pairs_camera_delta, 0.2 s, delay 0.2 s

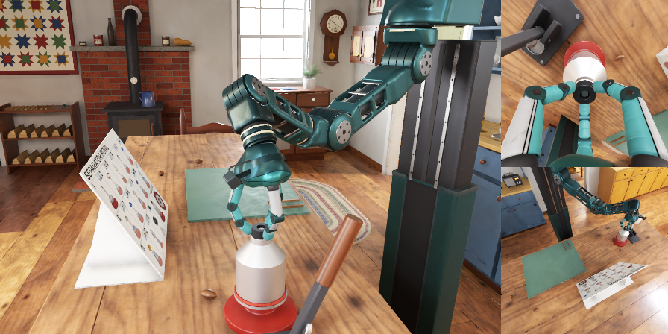R 21 111 737, 0 95 31, -44 -28 85, 30, tips 0 -24 152, 20 12 152, -20 12 152. Base. Camera 525, 0 -95 -31

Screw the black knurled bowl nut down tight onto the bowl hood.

position x=+0 y=-1 z=+0 rotation rx=-0.3 ry=+47.5 rz=+15.6 grip=-15 thumb thumb_x=+0 thumb_y=+17 thumb_z=-8 index index_x=-23 index_y=-13 index_z=-13 middle middle_x=+22 middle_y=-13 middle_z=-13 | base forward=+0 left=+0 turn_left=+0.0
